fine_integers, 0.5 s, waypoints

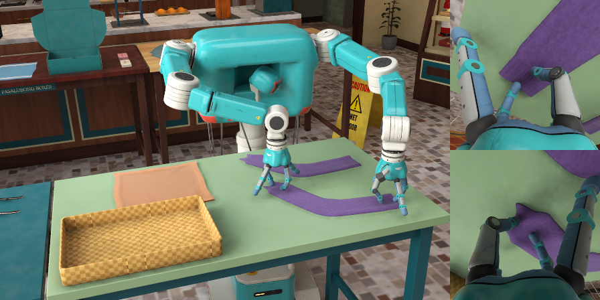R 466 -23 773, 0 1 -100, 84 54 0, 26, tips 0 -20 123, 94 0 110, 0 19 123, -94 0 110. L 626 260 773, 0 1 -100, -1 -100 -1, 26, tips 0 20 123, 92 0 112, 0 -19 123, -96 0 108. Base. Camera 1787 -373 1487, -91 13 -40, 16 99 -4
46650,-2335,77301,-14990,-27576,-96,2611,0,-2013,12300,9415,0,11042,0,1938,12256,-9415,0,11041,62564,25994,77325,-31350,151,-57,2615,0,2039,12274,9232,0,11195,0,-1917,12263,-9620,0,10833,0,0,0

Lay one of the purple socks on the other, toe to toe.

46620,-2337,76982,-14983,-27564,-63,1116,0,-1146,12296,9678,0,10800,0,1260,12294,-9679,0,10799,62486,26074,76849,-31335,140,26,1053,0,1146,12340,9512,0,10896,0,-1161,12312,-9600,0,10844,5,0,-4
